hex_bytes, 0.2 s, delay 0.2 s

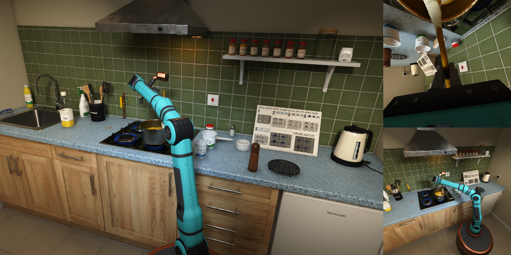R -165 422 1570, 72 60 34, -46 5 89, 13. Base. Camera 720, 1 36 93, 100 -3 0

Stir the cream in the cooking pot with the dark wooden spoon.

8968F277779C89A890FF8800800800
